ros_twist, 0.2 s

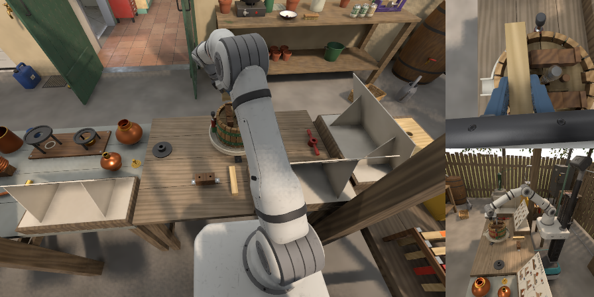R 705 36 274, 1 -55 -84, -100 -2 0, 27. Base. Head -5 53. Camera -2 144 819, 60 -5 -80, -8 -100 0

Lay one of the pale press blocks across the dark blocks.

twist: {linear: {x: -0.019, y: 0.001, z: -0.090}, angular: {x: 0.02, y: 0.01, z: -0.06}}
gripper: {position: 0.000}
cmd_vel: {linear: {x: 0.000, y: 0.000}, angular: {z: 0.00}}
head: {pan: 0.00, tilt: 0.00}
